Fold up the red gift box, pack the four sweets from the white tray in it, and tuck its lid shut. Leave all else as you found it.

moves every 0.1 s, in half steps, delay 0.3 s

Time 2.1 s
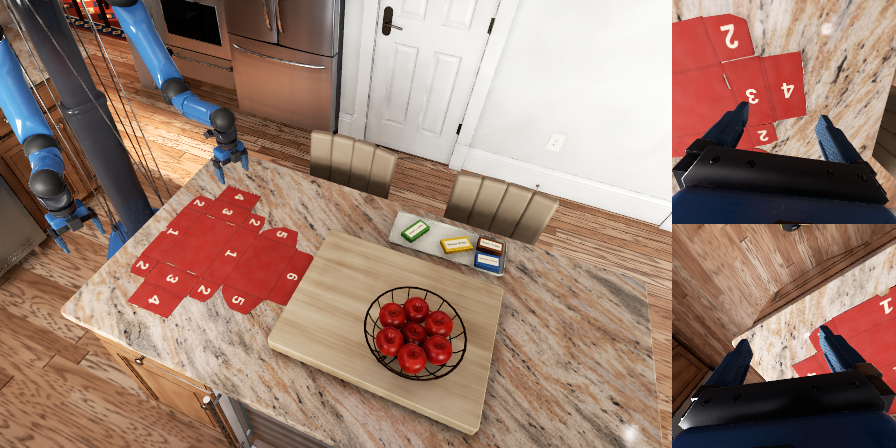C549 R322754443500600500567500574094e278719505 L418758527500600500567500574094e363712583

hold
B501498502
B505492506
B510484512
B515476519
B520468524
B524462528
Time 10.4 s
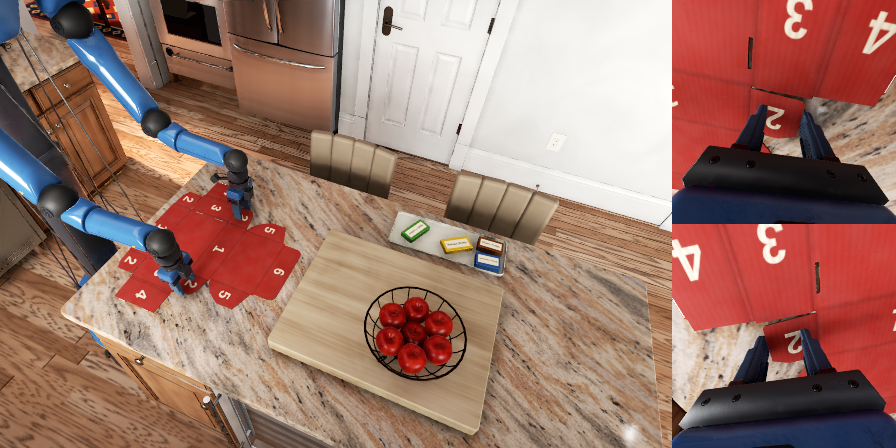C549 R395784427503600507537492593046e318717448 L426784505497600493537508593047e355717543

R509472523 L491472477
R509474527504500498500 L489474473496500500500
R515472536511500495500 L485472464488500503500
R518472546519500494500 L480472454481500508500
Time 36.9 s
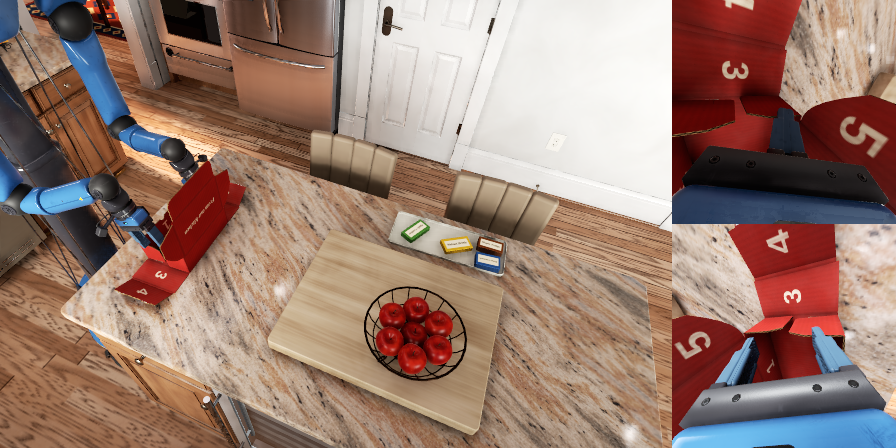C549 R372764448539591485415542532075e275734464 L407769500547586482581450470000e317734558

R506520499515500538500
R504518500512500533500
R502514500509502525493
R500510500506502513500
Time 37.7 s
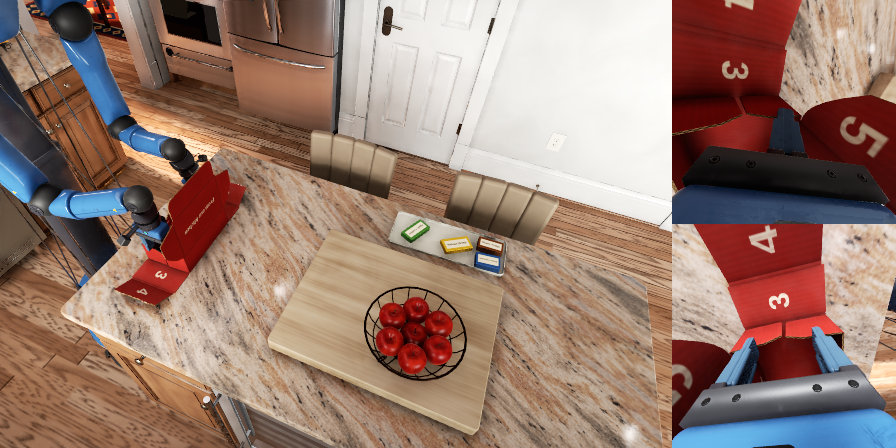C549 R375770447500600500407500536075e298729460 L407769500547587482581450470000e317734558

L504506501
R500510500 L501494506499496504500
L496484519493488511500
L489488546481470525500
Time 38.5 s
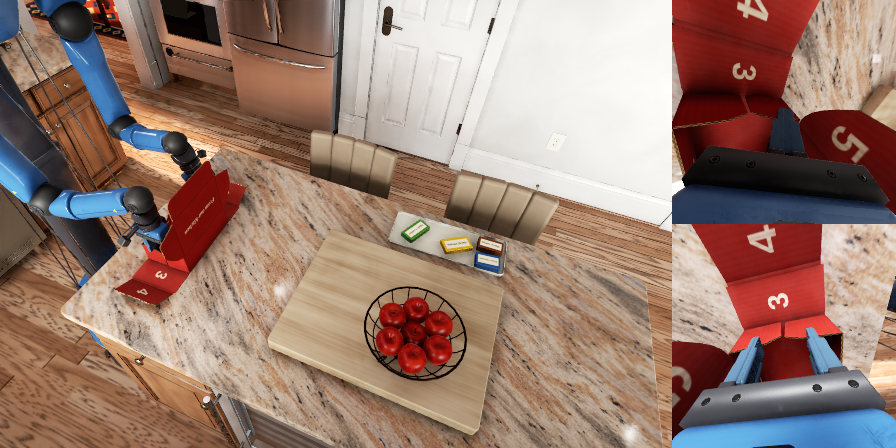C549 R375770447500600500407500536061e298729460 L404767508538590480591459489000e316734561

L493512575476446549500
L508516567482444551500
L519518560488442552500
L523520558492442553500
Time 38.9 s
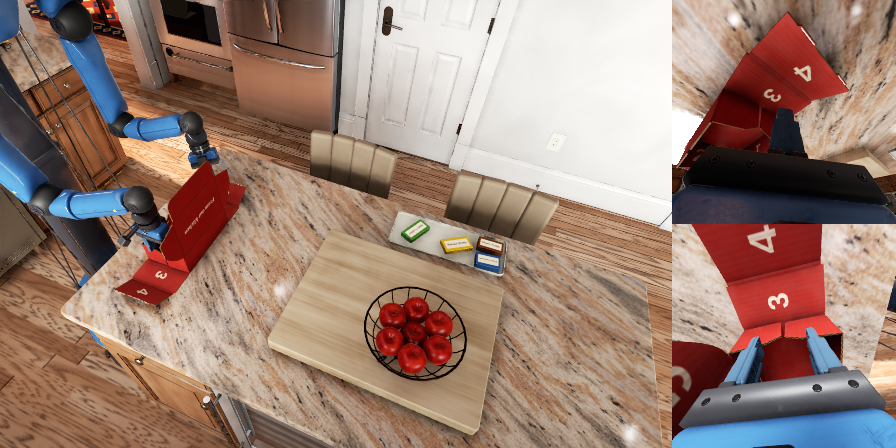C549 R375770447500600500407500536061e298729460 L399768526516593468594496534000e316734564

L523520558492444553500
L523522554492446549500
L520528546493452543500
L511536523497472527500
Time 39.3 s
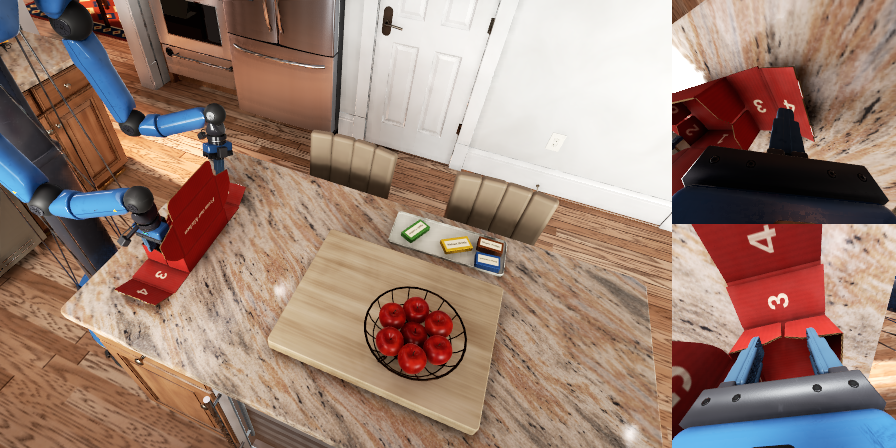C549 R375770447500600500407500536061e298729460 L403772540494592460564534569000e330732566

L502540502499490510500
L499526494
L500510496
hold
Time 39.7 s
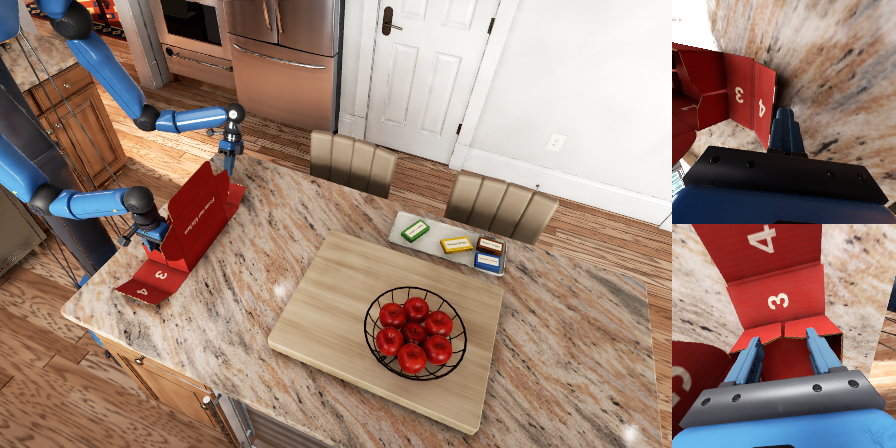C549 R375770447500600500407500536061e298729460 L406779548482586453531550581000e337729568

hold
L502500500
hold
L500498498
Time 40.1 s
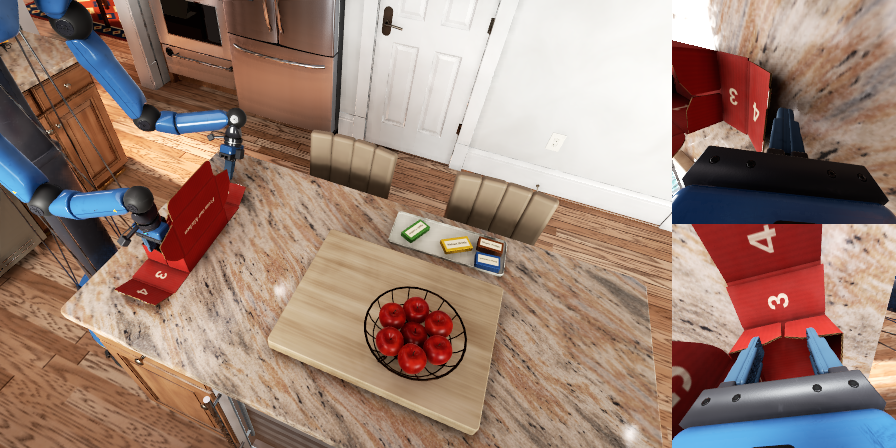C549 R375770447500600500407500536061e298729460 L405781547482586453531550581000e336730568

hold
hold
L502500498
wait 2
L493508489500498500500
L485514478500496500500
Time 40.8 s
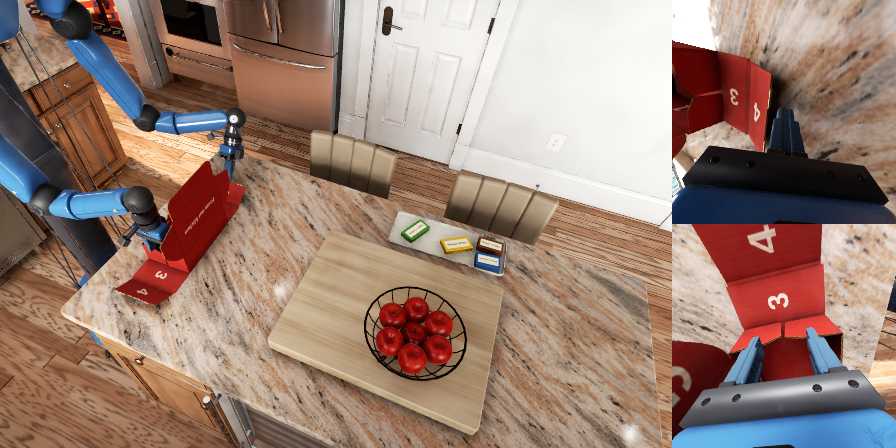C549 R375770447500600500407500536061e298729460 L405781547482586453531550581000e336730568

L487514477
L496506482500498500518
L500488482
L499470478500500500540
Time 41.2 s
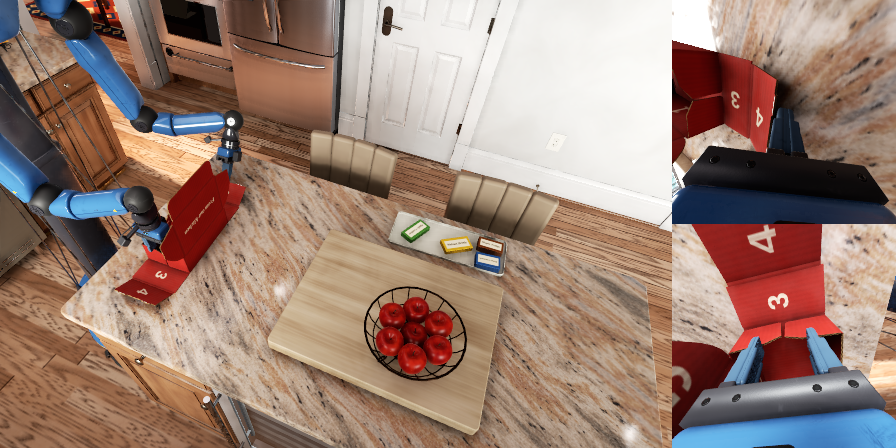C549 R375770447500600500407500536061e298729460 L403783544483586453529550581000e333731567

L502460468498500502540
L503460457494500503540
L503466455490500503540
L501474456487500506540
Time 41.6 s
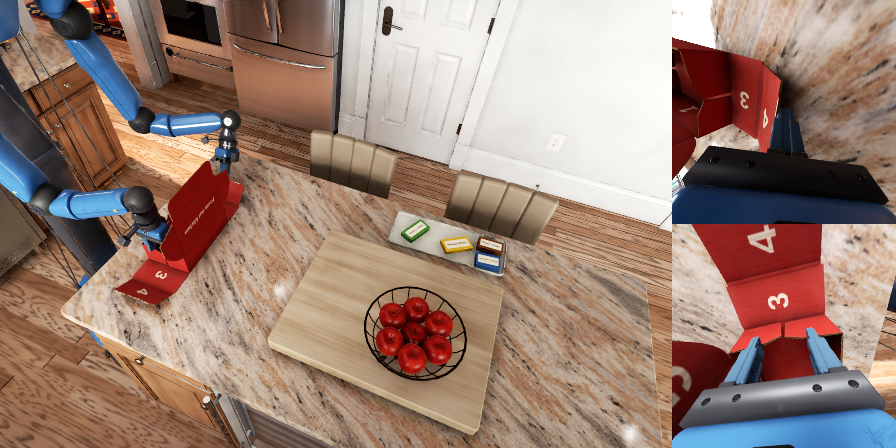C549 R375770447500600500407500536061e298729460 L403776538483586452528551581017e333731566

L496480450483500506537
L491486441481500506524
L486494433481500506500
L483498430481500506500
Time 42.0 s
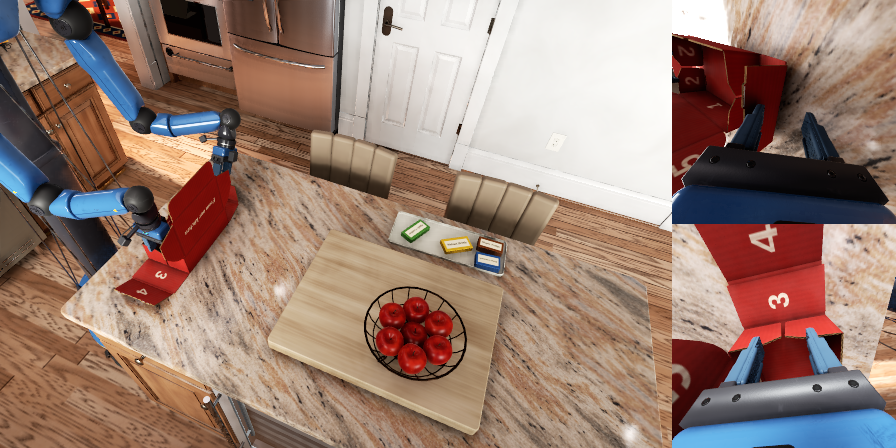C549 R375770447500600500407500536060e298729460 L402771527480579443527561575075e334730564

L487502429483498506500
L493504428488496503495
L493502428498494496500
L489500431507492489490
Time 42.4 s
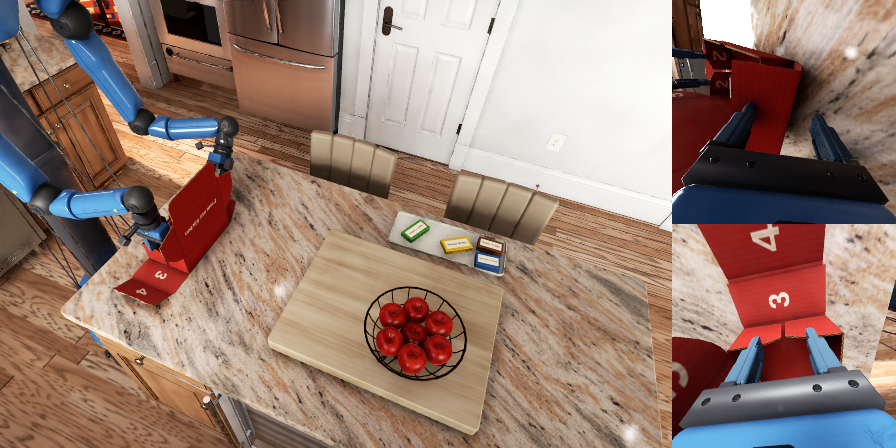C549 R375770447500600500407500536060e298729460 L398770512476570432523572566077e333731562

L491504445518488480500
L495508462529488472494
L500512480536488467500
L503516490540488465485
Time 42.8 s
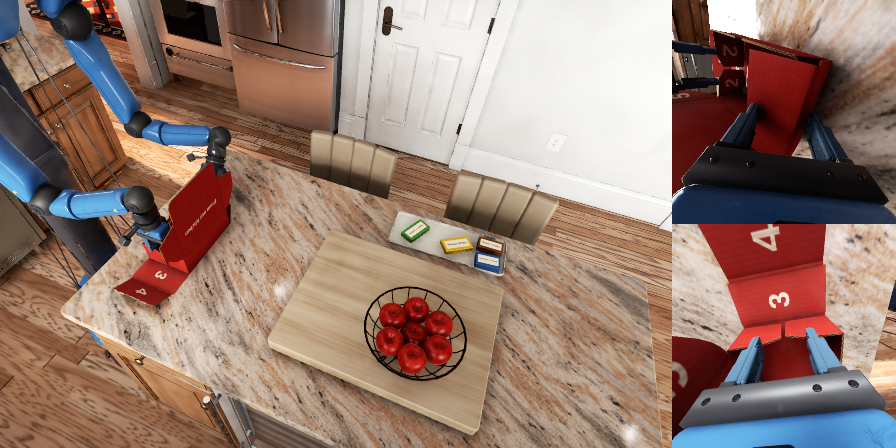C549 R375770447500600500407500536060e298729460 L397770500486575436525566571068e328732559

L503520496540490463500
L501522496538492461490
L504530501537492459490
L504538503534496462490
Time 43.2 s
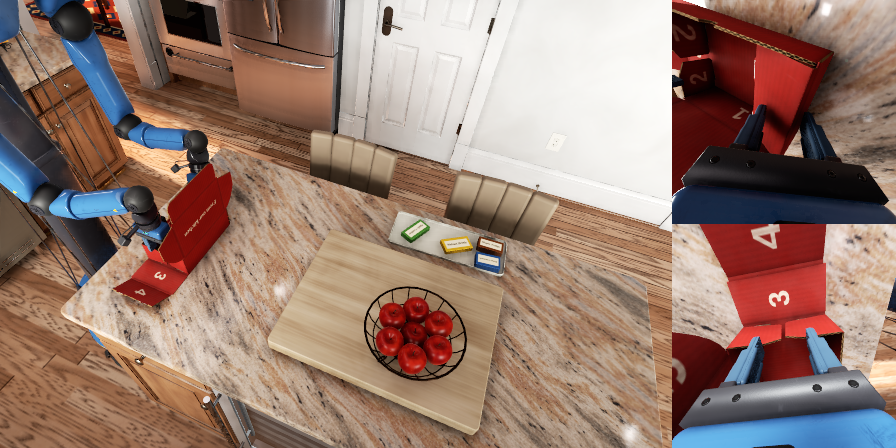C549 R375770447500600500407500536060e298729460 L397773498513591460532534588048e320733558

L505542511521498473475
L506544515510498485500
L504542516
L504538516502500502492
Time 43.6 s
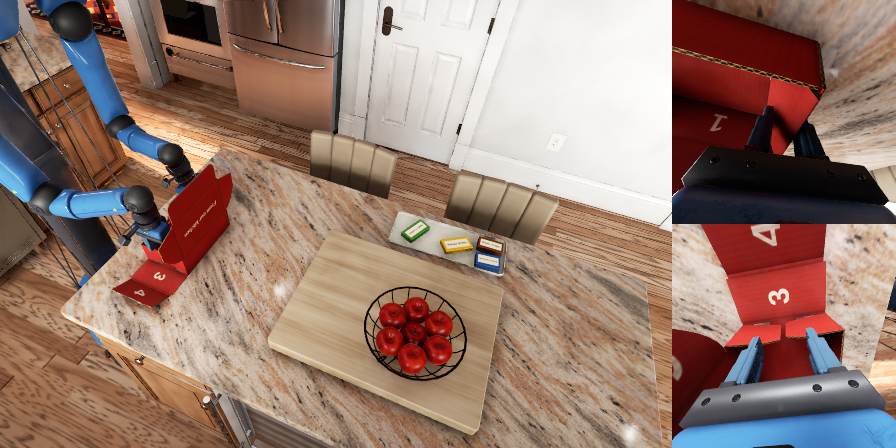C549 R375770447500600500406500535060e298729460 L398778500542589483534502594017e313734560

L506528513504498503484
L503528512504496503497
L503532512
L503538512
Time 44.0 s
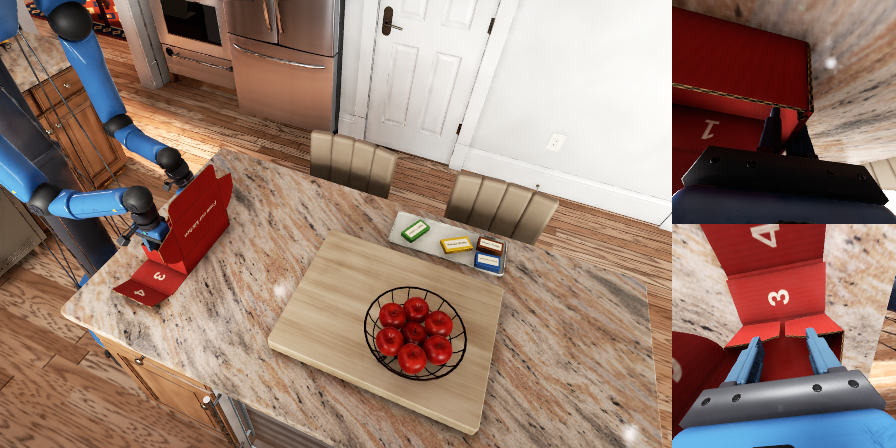C549 R374770446500600500407500536060e298729460 L398780501544588483535501594013e312734561

L503542512
L503546512
L503546512
L503544510
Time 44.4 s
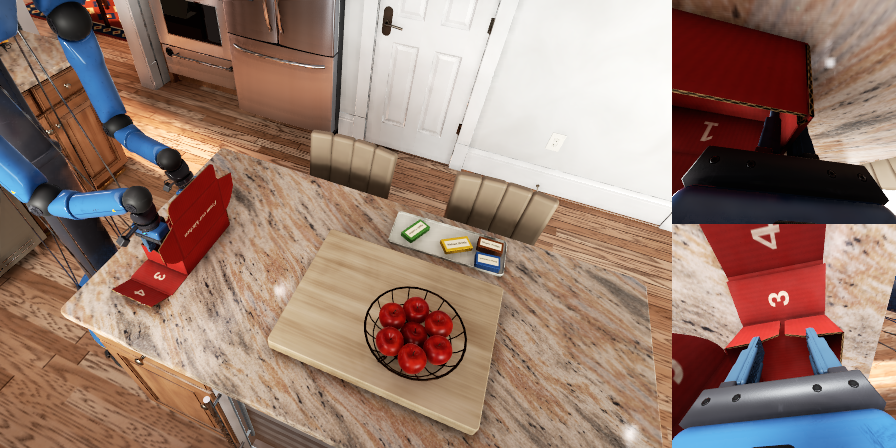C549 R374770447500600500407500535060e298729460 L398782501544588483535501594014e312734561

R504512501 L503542512510496501500
L504542514516496496490
L505540511514496496500
hold
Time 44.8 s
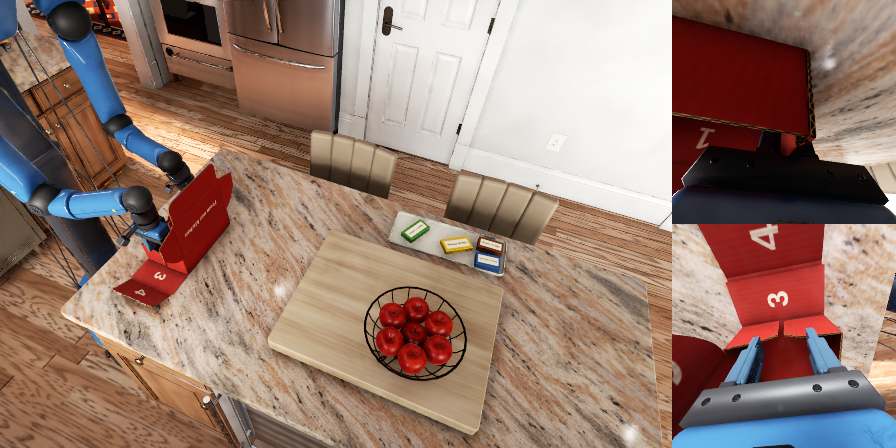C549 R374770447500600500406500535060e298729460 L398784501544589486535498594014e312734561

hold
hold
hold
hold
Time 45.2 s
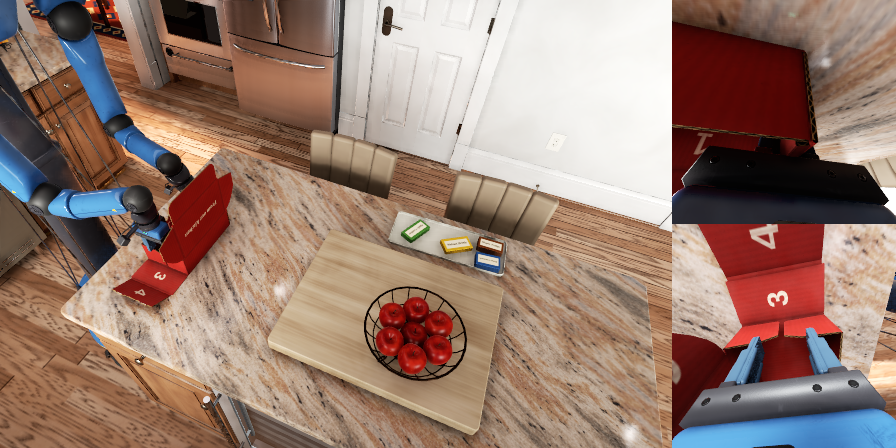C549 R374770447500600500406500535060e298729460 L399784502544589487536496593014e313734561

hold
R499498494502506498496 L503524508504500500500
R494486485505516493474 L502514504500504502500
R479486464514536484500 L504510503
R463492446521558477460 L503510506502502500500
R456496435525568473473 L501510506
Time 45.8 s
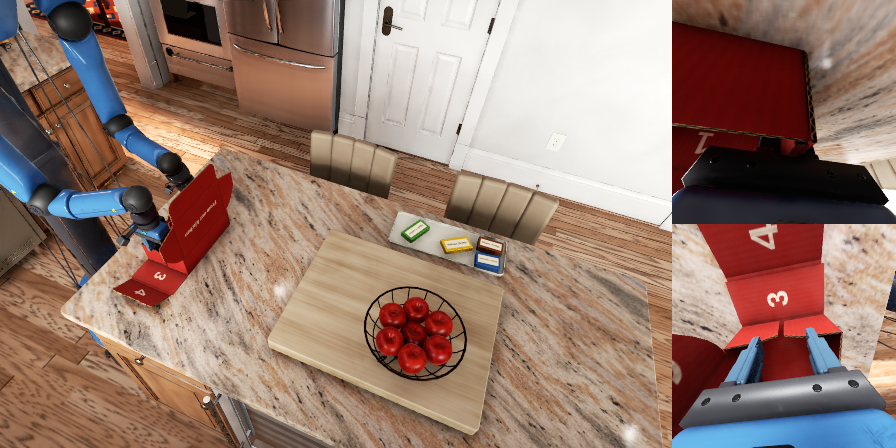C549 R374769446501600501408501538060e296730459 L398784501543589485537498593013e312735561

R456498435525568475476
R460504436529566486500
R466510440530564498500
R473516441534560516500
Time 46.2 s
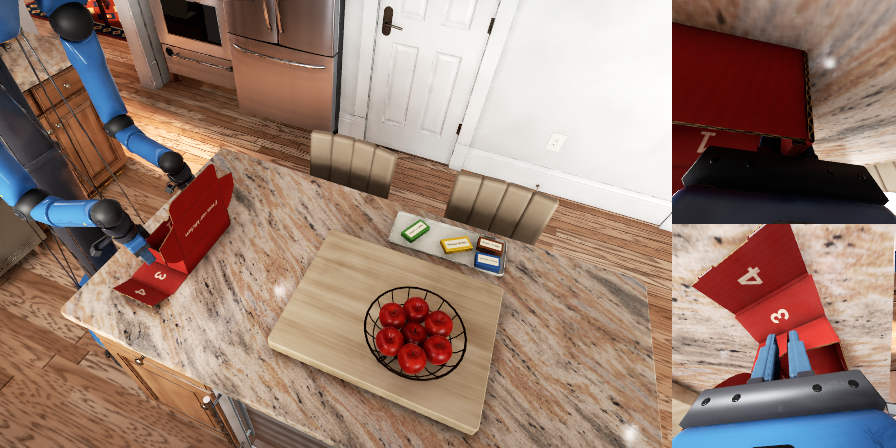C549 R366767434522597513434505575005e281733458 L399784501543589484538499593013e312734561

R477518440538558528500
R479518440540556531500
R479520442540556531500
R479524446538552530500
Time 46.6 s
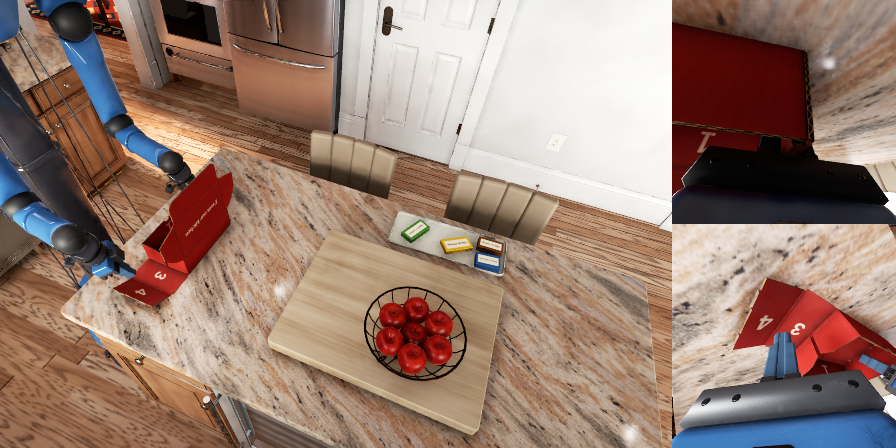C549 R358769420527593524477482596000e282732453 L399784502543589484538499593013e312734562

R482528456533546526500
R491536477520528518500
R500540500507510507500
R506534517
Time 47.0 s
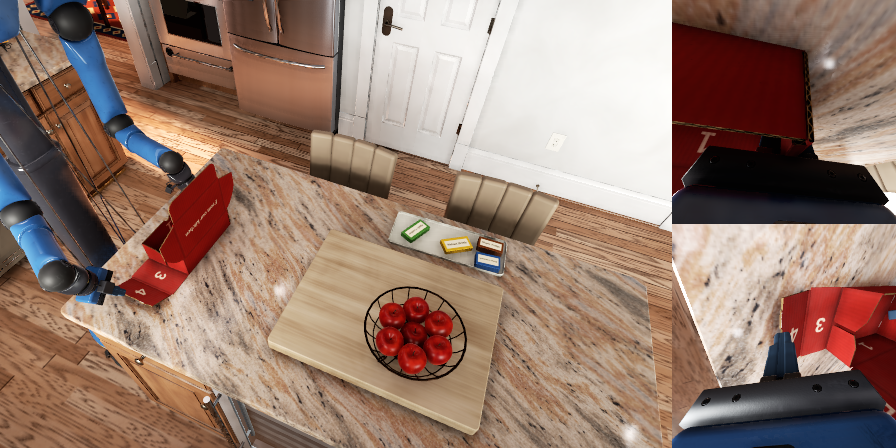C549 R353774408520588542523454586000e289728441 L399784502543589484538499593013e312734562

R509522525
R509514521
R510506515500500500517
R512488515
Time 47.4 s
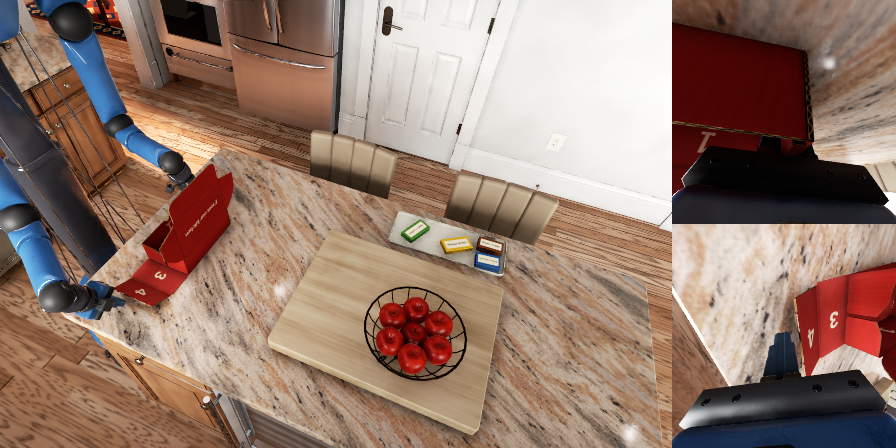C549 R353782409519587547533450580000e289728441 L399784502543589484538499593013e312734562

R514470516500500500540
R521460526502500498536
R528460533506500497540
R530468533510500497530
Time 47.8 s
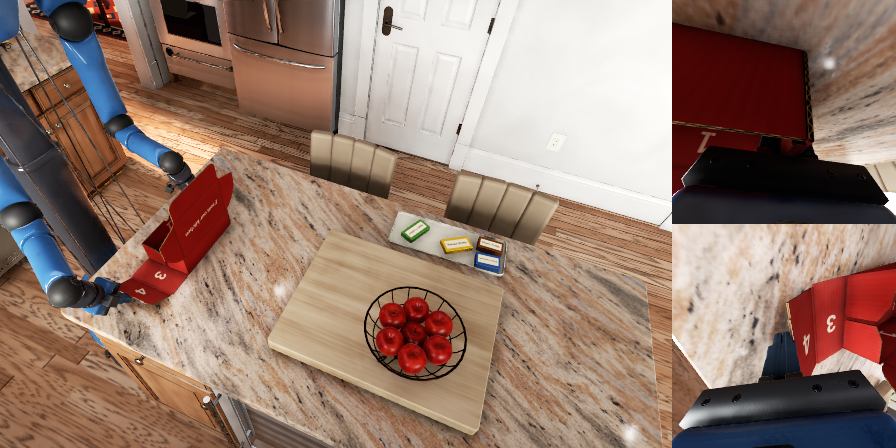C549 R356781412519587546533450580015e289729443 L399784502543589484538499593013e312734562

R530474533513500494526 L500510502
R531480539517500492500
R532486548519500492500
R533492558519500492500
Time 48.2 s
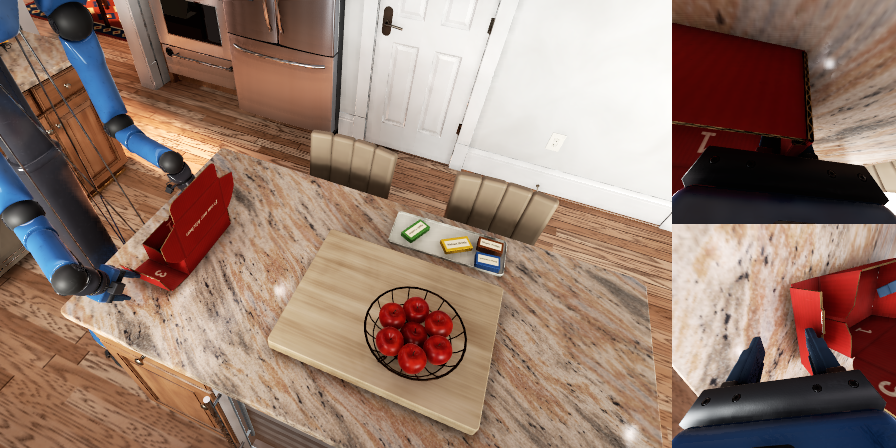C549 R362772420521583552531444577077e291729443 L399784502543589484537499593013e312734561

R534498562519502494500
R538502560515502494500
R541504557509504493496
R542502559501506494500
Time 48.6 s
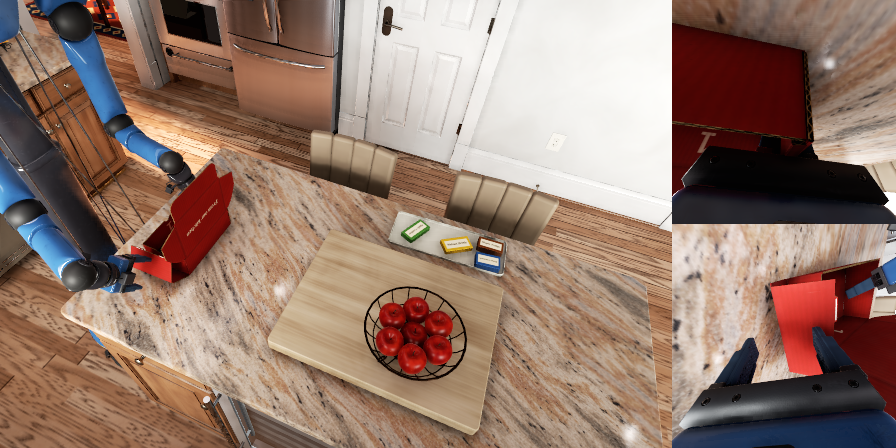C549 R368770431525574562527433569077e292729445 L399784502543589484537499593013e312734561

R537502558489508495491
R530504547473510497500
R522508532462512501485
R514512516452514500500
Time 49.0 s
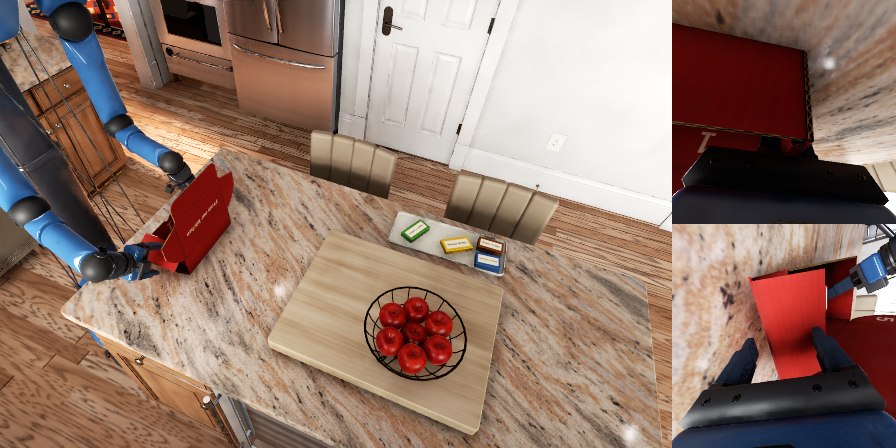C549 R376770444530570564526429565077e291730450 L399784502543589484537499593013e312734562

R509516505445512499485
R504520500445510499500
R506522501447508496477
R504532498445506495500
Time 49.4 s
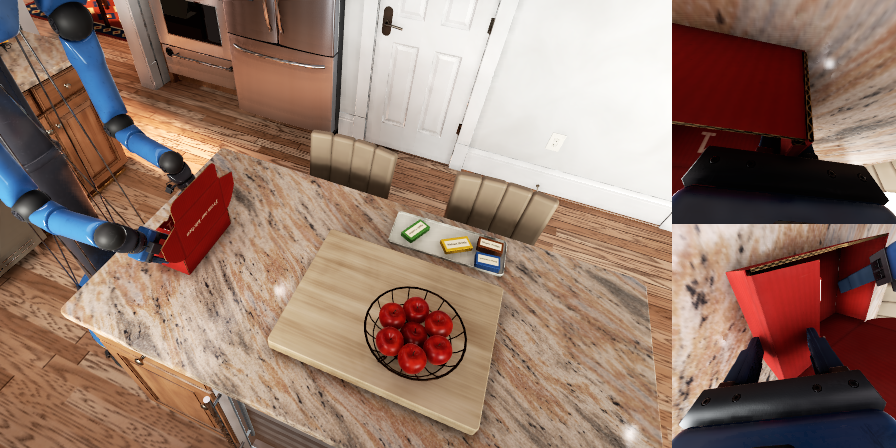C549 R380772450535587536533453582056e285732459 L399784502543589484537499593013e312734561

R504540500451504492490
R501548496469502492490
R499550490487500494490
R497550488496500499490
